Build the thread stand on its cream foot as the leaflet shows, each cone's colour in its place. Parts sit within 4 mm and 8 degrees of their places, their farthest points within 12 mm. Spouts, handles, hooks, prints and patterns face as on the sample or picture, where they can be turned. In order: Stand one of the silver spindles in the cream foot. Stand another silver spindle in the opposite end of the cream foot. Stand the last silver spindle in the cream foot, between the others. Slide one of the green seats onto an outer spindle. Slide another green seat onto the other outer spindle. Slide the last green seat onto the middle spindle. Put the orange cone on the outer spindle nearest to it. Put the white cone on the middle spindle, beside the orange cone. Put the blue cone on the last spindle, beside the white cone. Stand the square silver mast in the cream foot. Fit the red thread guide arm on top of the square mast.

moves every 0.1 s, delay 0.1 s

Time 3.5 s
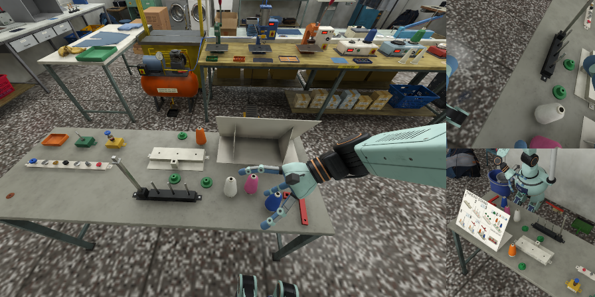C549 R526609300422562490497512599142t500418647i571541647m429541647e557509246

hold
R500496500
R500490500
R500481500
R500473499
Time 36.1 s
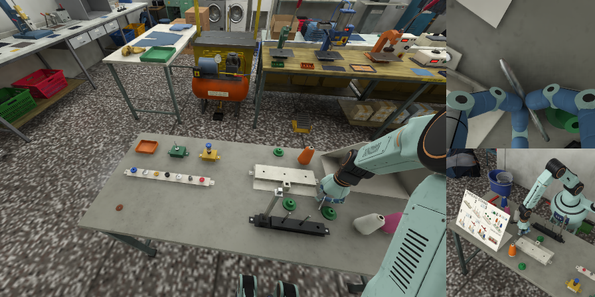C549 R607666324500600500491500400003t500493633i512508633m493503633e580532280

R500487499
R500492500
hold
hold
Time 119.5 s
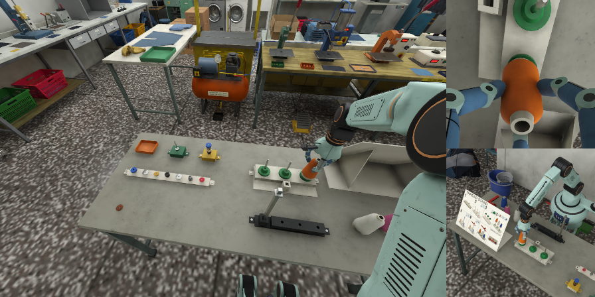C549 R597640347500600501548499588039t500473646i525514646m476514646e571528279

R500502500t500499500i501500500m499501500
Rt500497500i503501500m497501500
Rt500495500i504502500m496502500
Rt500492500i506504500m493504500
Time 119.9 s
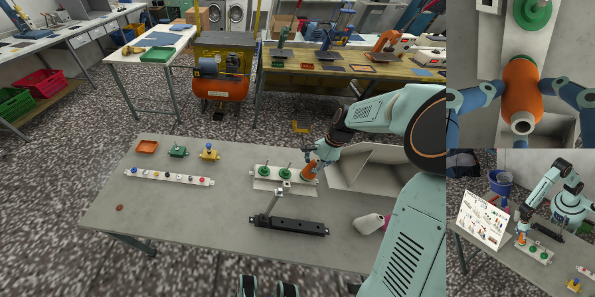C549 R597642347500600501548499588043t500472646i527515647m475515646e571529279

Ri504503500m495503500
hold
hold
hold
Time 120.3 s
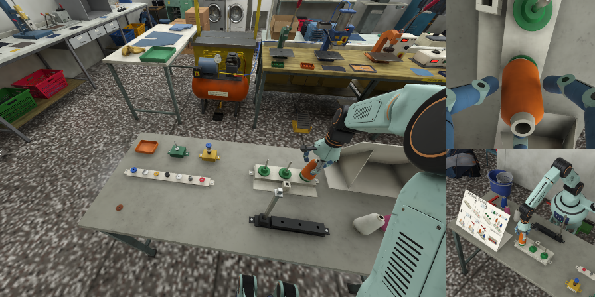C549 R597642347500600501548499588056t500464646i532518647m469518646e571529279

R500492500t500497500i502501500m497502500
R500483500
R500473500500501501500
R500467499
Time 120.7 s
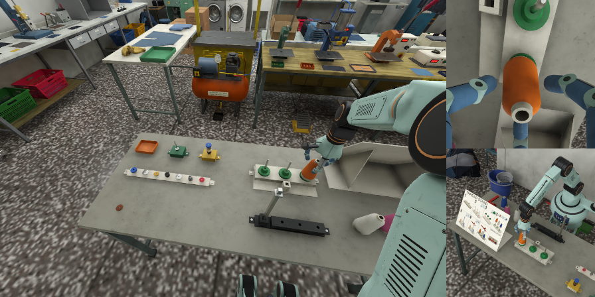C549 R597637347500600501548499588061t500461646i533519647m467519646e570527278

R501471498500502500500
R503478496500503500500
R510487487500504500500
R517493477500505500500
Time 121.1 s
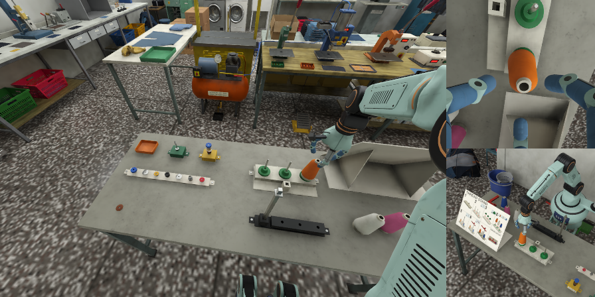C549 R598625346499600502551499586062t500461646i533519647m466520646e569523273

R524498467499506500500
R528501461499506500500
R530503459499506500500
R531504458499507499500
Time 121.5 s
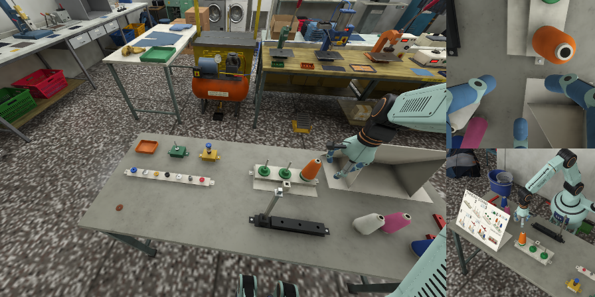C549 R610625329499600501560499580062t500461646i533519647m466520646e571518263

R531504458499507499500
R531504458500507499500
R531506457499507500500
R530507458499507500500
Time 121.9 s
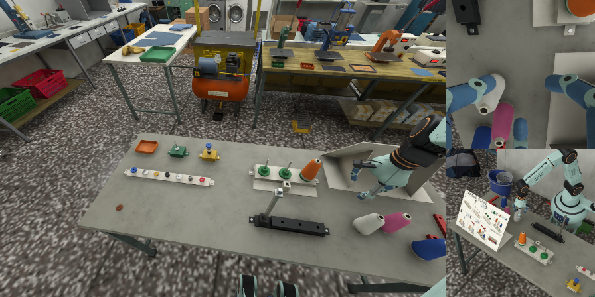C549 R622627312500600501567499574062t500461646i533519647m466520646e573516258

R527508463499506499500
R524510468499506499500
R516512479499505499500
R508512489499503499500
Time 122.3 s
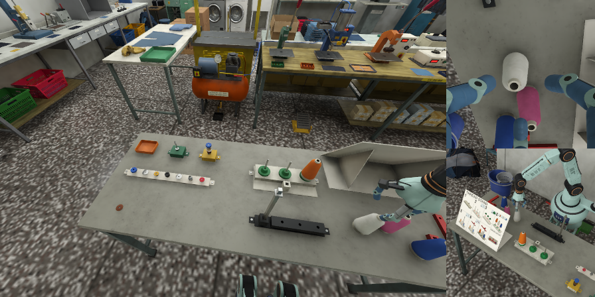C549 R633630297500600501574500568062t500461646i533519647m466520646e576515254

R503508496
R501503499500501500500
hold
hold
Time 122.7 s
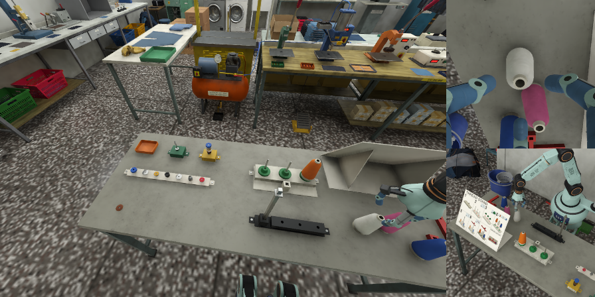C549 R634633295500600500575500566062t500461646i533519647m466520646e578516255

R499506500t500503500i498499500m503498500
R498513500i495497499m504498499
R497520500i498499500m503499500
R498523500t500503500i495497499m504497499
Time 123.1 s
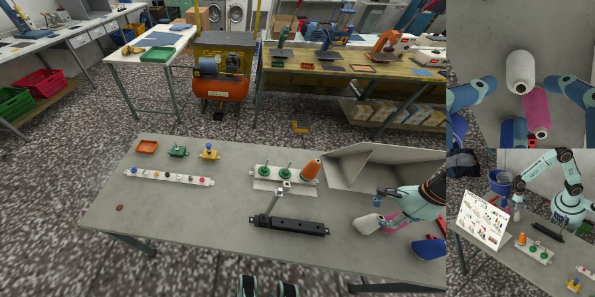C549 R634637295500600500575500566056t500463646i531518646m469518646e579517256

R499525500t500499500i500500501m499500500
R500523501t500500501i501501500m499500500
R500519500m499501501
R500514500
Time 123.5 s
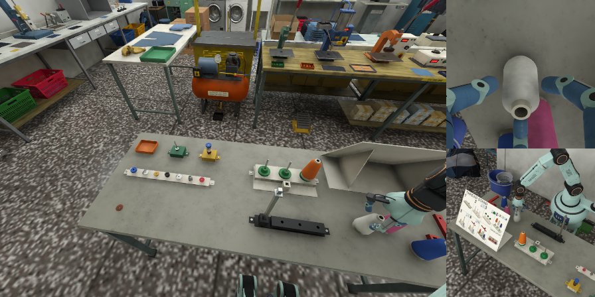C549 R633647295500600500575500566055t500464647i530517646m469518646e584520260

R500507500
hold
hold
R500500500t500506499i496498500m504497500
hold
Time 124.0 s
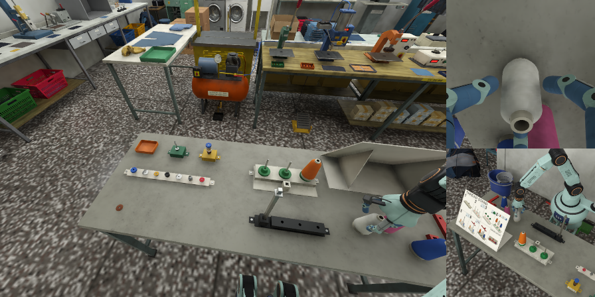C549 R633650295500600500575500566056t500464647i531518646m469518647e585522261

Rt500506500m505497500
Rt500505500i496498500m505498500
Rt500504500i497498500m505498500
Rt500505500i497498500m505497500
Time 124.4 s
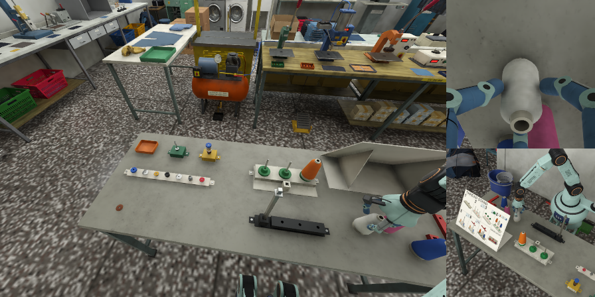C549 R633650295500600500575500566045t500471647i527516646m474515647e585522261

Rt500501500i497498501m500499500
Rt500503499i497498499m504497498
Rt500507497i491495497m510494496
Rt500508497i491495496m512494495
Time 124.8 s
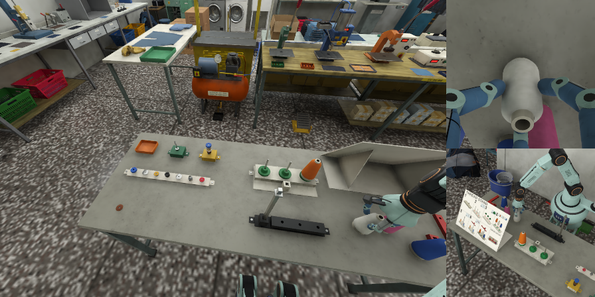C549 R633650295500600500575500566042t500472647i526515647m475515647e585522261

Rt500508497m511494496
hold
hold
R500492500t500508497i489494496m511494496
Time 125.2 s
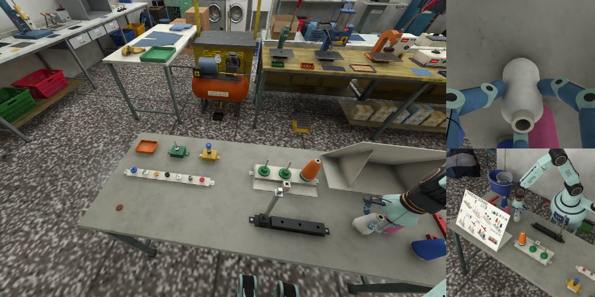C549 R633650295500600500575500566039t500473646i525514646m476514646e585522261

R500484500t500509497i488494495m513493495
R498479501t500510496i487493494m514492494
R493479503
R483480507i487493495
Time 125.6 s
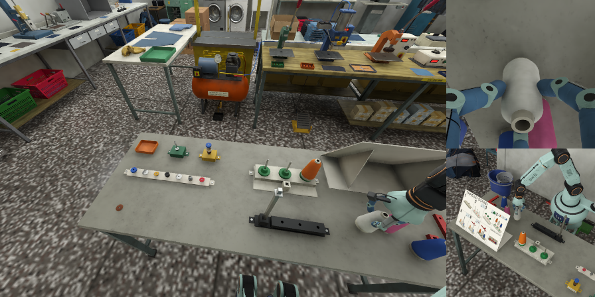C549 R632642296501600500575499566039t500474646i525514646m476514646e581518258

R472481511
R462481516
R456482518
R453483520
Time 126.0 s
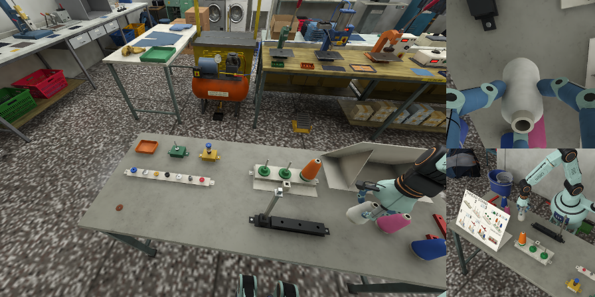C549 R619635301501600500575499566039t500474646i525514646m476514646e573515255

R455484521500500501500
R457483525
R458483529
R461484533
